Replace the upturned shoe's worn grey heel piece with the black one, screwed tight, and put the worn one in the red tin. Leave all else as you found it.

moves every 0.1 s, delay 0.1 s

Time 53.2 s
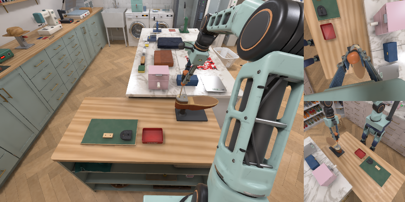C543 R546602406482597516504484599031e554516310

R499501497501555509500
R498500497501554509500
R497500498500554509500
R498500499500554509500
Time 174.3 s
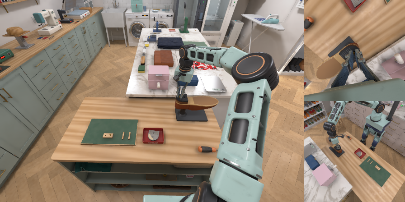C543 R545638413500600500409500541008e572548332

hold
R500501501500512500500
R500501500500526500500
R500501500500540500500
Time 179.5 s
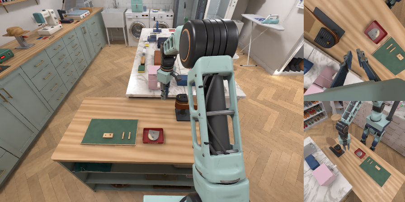C543 R517630400501600500452500412020e529523321

R458507483500446501500
R456508482499445501500
R456509482499444500500
R458510482500445500500
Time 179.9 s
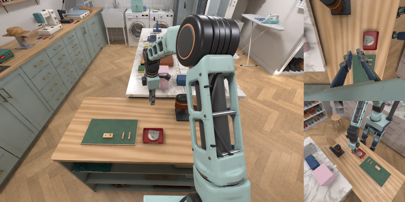C543 R498633392500600500534500406020e528522320

R457511482500444500500
R458512483499445500500e496510509
R459513483499446500500e496512511
R459514483500445500500e493513511
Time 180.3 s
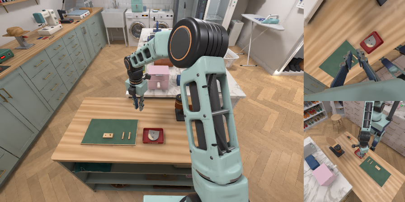C543 R480638384500600500593500463020e525525322

R458515482500444500500
R459516483499446500500
R460518483499445500500
R460521483500444500500
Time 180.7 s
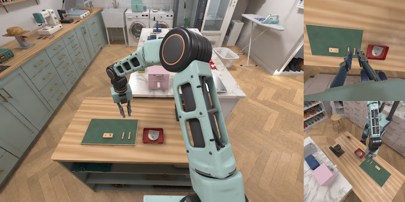C543 R462644376501600500590500544020e520531327

R460525483500446501500
R460530484500447501500e482531515
R464537486500458500500e480535514
R470542488500471500500
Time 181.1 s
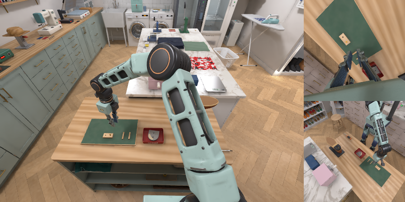C543 R444655368500600500528500596020e512543333

R482537492500485501500
R495524498501496501500
R500514500
R500507500
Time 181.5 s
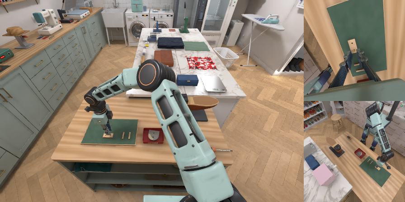C543 R436670365500600500501500600020e505554336

R500502500500500500500
hold
hold
hold
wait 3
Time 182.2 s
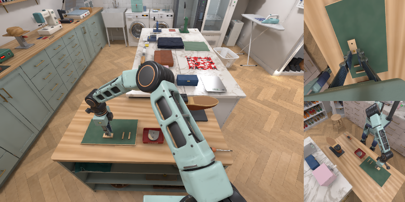C543 R436672365500600500500500600020e504555336

R500506500
R500512500
R499513500
R499509499
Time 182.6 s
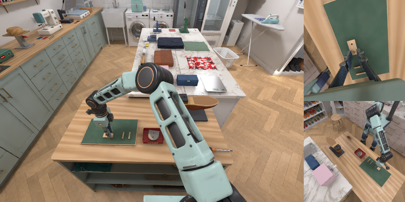C543 R436675365500600500501500600020e504557337

R499505499
R500501500
hold
R500500500500500500480
hold
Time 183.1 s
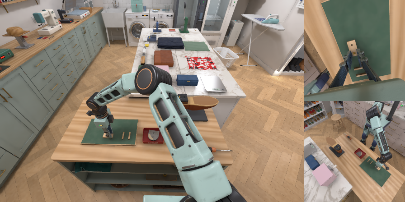C543 R435677364500600500501500600020e503558337

hold
hold
hold
hold
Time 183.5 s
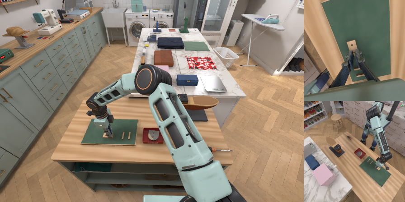C543 R435677364500600500501500600008e503558337

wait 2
R500495500
R501487501
R507470503500499500500
R515457506500497500500
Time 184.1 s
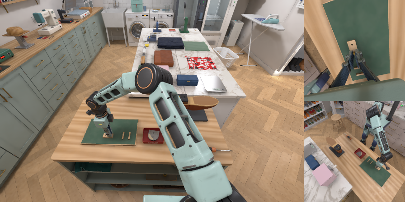C543 R436674364500600500500500600008e504556337

R529452511500493500500e533471497
R541457515499489500500
R550463519499485500500
R553468521499482499500
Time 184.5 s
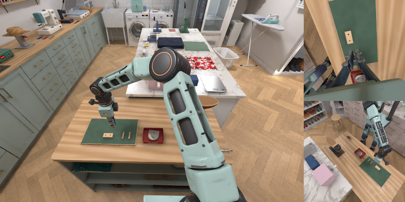C543 R447655369499600501490499600008e517544335

R555472522499481499500
R557476522499482499500
R559479522499482499500e544493495
R558481523500482499500e542497495
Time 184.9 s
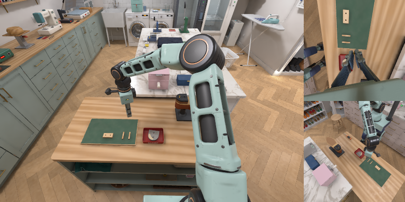C543 R471643379500600500464500593008e537536333

R557484523500482500500
R559484523500481500500
R561485523500481499500
R559488523500482499500
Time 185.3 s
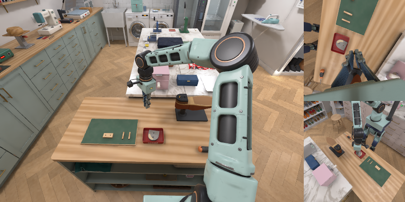C543 R496635389499600500439499580008e555535330

R559490524500482499500
R559491523500482499500e528512497
R560493523500482500500
R561495524500483500500
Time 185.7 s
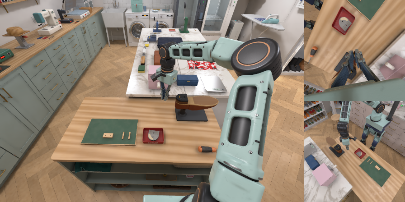C543 R522630400500600500420500560008e568538328

R558499523500487499500
R553503521500491499500
R539509515
R521513508501499499500
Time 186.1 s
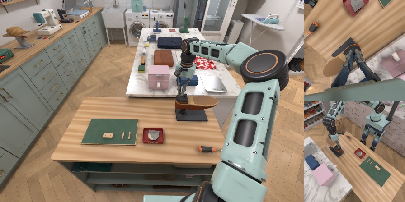C543 R548629411499600499410500543008e576546329

R508511503
R501506501
hold
hold
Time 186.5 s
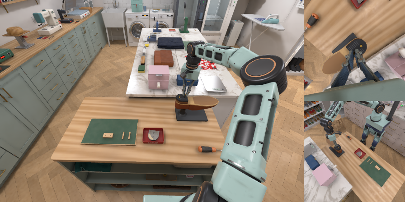C543 R553633413500600500409500542008e577548329

R499500500
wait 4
R500503500
R499506500
R499507500
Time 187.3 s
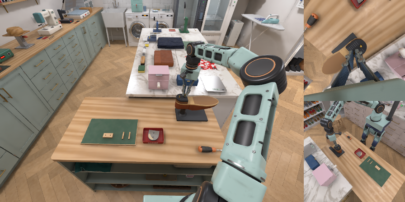C543 R553634413500600500409500542008e577549329

R500506500
R500507500e503506502
R500507500
R500505500
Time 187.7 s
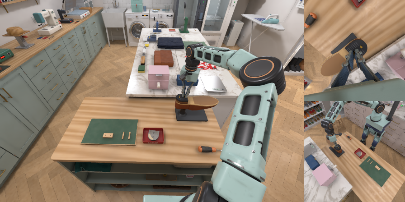C543 R553637413500600500409500542008e578550330

hold
hold
R501502500500511500500
R501501500500525500500
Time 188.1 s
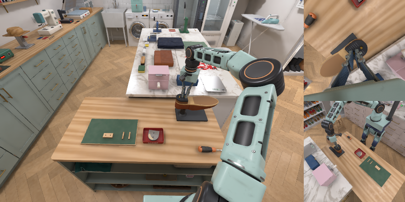C543 R553638413500600500409500542008e578551330

R500501500500539500500
R500501500500551500500
R500501500500556500500e492492500
R500501500500557500500
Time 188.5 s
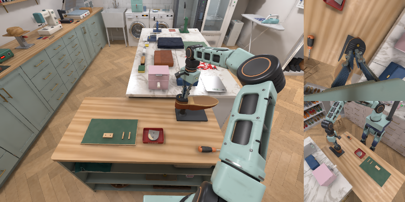C543 R553638413500600500445500584008e575548330

R501501500500556500500
R501501500500557500500
R500501500500557499500e491493500
R500501500500557499500
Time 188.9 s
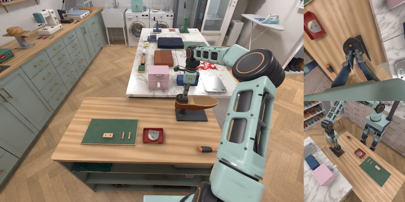C543 R553638413499600500528500596008e571544330

R500501500500557500500
R501501500500556500500
R501501500500557500500
R501501500501557500500
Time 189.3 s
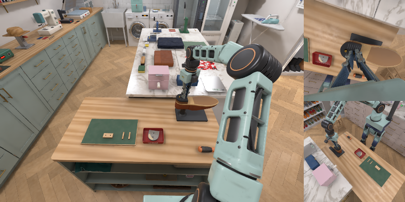C543 R553638413500600500591500542008e566541330

R500501500501557499500e488494500
R500501500500556500500
R501501500500556500500
R501501500500556500500
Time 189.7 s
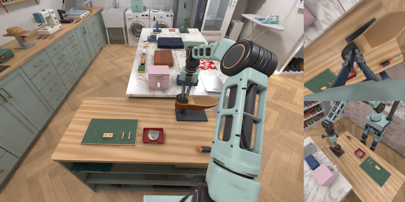C543 R553638413500600500591500458008e561538330

R501501500500557500500
R500501500500556500500
R500501500500557500500e488498502
R500501500500558500500
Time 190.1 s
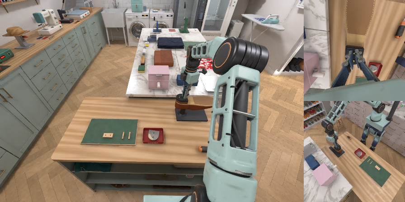C543 R553638413499600500528500404008e555536331

R500501500500558500500
R500501500500557499500
R500501500500556499500
R500501500500555500500e489499502
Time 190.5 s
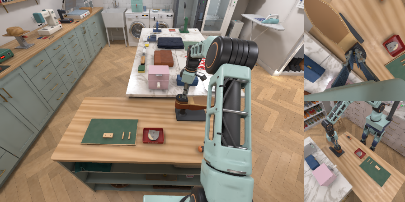C543 R553638413500600500445500416008e549535331

R500501500500544500500
R500501500500532500500
R500501500500517500500
hold
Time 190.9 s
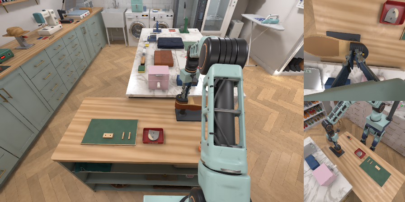C543 R553639413500600500405500469008e545535332

hold
R501499500
R501497500
hold
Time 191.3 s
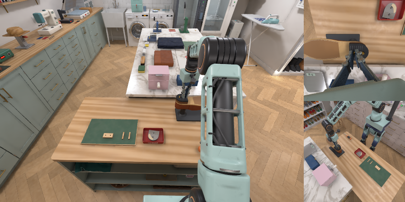C543 R553639413500600500404500474008e544535332

hold
R501498500
R501499500500500499512
R501500500
R500500500500500500500
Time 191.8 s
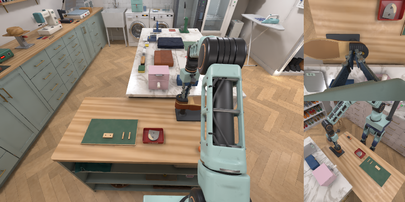C543 R553638413500600500404500474011e544535332

hold
R499500500
R499496500
R500490498500499500500
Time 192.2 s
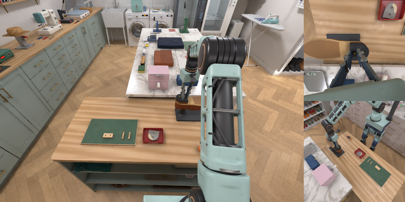C543 R553638413500600500404500474020e544535332

R505481487500493498500
R510476474499483495504
R513484466498468491500
R514497464495455487510
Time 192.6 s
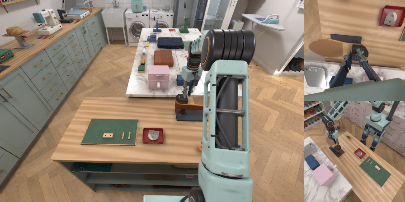C543 R555631407504600500408503461020e543528326

R512504467491450485500e496483481
R512506470488448485506e496487485
R512507471485449485500e494490489
R511508472483451485506
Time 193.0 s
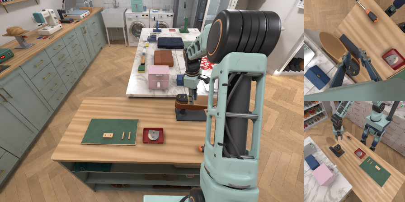C543 R562631392525597500459510409035e542519317

R510508472480452486500
R511509472477453486506
R511510472474454485500
R510512472471455485506
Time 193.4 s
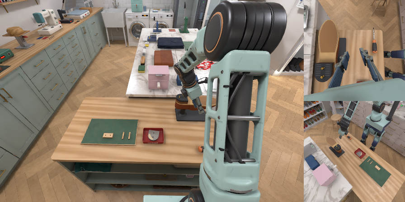C543 R567635380546589500531484406046e538516313

R510512473469457485500
R511513473467459486506
R510514474464462486500
R510515475462463486506e494516518
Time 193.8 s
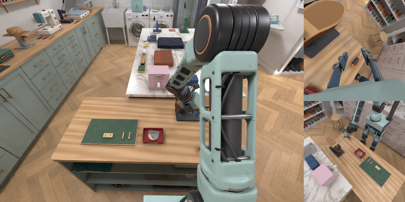C543 R571640368565576500570440461057e534517315

R509516475460465486500e493520521
R510517475458467485506e490524524
R509519476456470485500
R508521478455473486500
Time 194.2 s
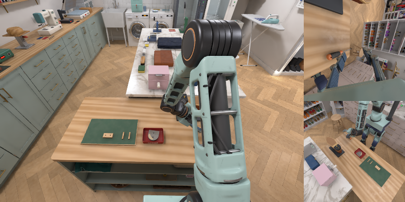C543 R576647357581558500554426540068e530525324

R508522480454476487500
R507526480453478486500
R506534482457483488500
R505539485465487490500
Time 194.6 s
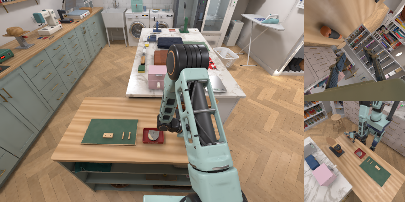C543 R580657348592538499514467593069e523543336

R504534491479493494500e494546517
R501525496492497498500e501529510
R500514499e501512504
R500507500
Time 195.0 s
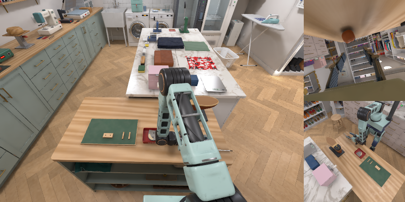C543 R581671343596528499500500600069e520564344

hold
hold
hold
hold
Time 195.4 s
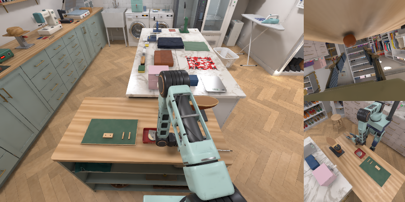C543 R581673343596528500500500600069e520565345

hold
R499511501500501500500
R499521502500502500500
R499523502
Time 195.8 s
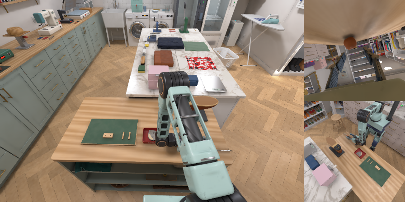C543 R581676344596528499501500600069e520567345

R500520501
R500514500
R500507500
R500503500
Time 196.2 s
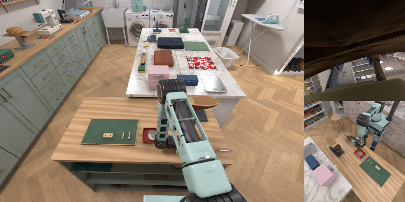C543 R581684344596528498502500600069e519576346

hold
hold
R500500500500500500460
R500500500500500500460
R500500500500500500460
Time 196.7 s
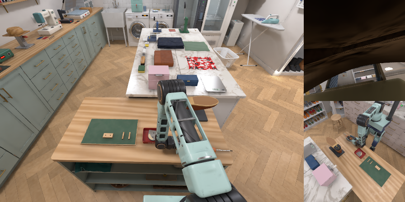C543 R581684344596528498502500600066e519576347

R500500500500500500460
R500500500500500500460
R500500500500500500465
hold
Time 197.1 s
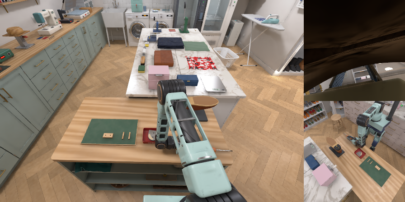C543 R581684344596528498502500600032e519576347

hold
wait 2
R500495500
R500487500
R498470502499500502500
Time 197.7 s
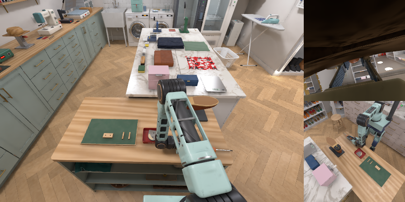C543 R581682344596528498502500600032e519575346

R495454505498500503500e509448489
R491446509497500506500e515437482
R487447513495499509500
R485447517493498513500
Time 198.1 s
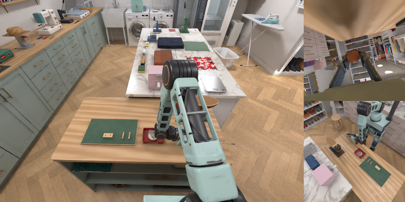C543 R578663347593536498501504600032e523554341

R485448519491498515500
R485448521491497517500
R483447525491495519500
R483447528490494521500
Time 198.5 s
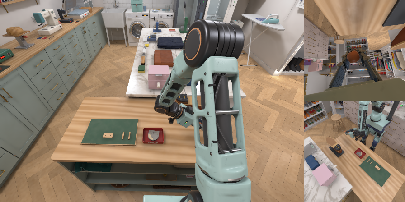C543 R570639356581558496493516598032e533525323

R483447532490493522500
R483447536490491524500
R484450537491490525500
R486454539492489526500
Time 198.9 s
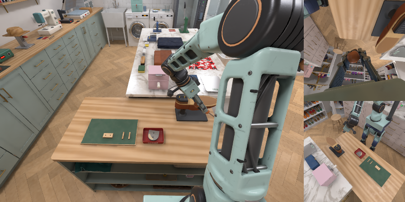C543 R563616370557582493475526593032e542511305

R488458540493488527500e525506505
R490466538495488525500e527514515
R492473537496489524500e525520522
R493480535497490523500
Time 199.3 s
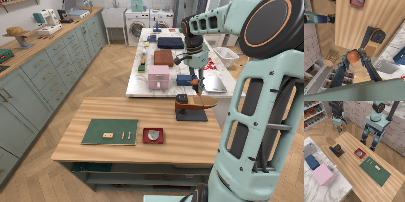C543 R557598387523597491450519584032e552512306

R493485535498490522500
R492490533499491519500
R489495532499492516500
R483501532500494512500
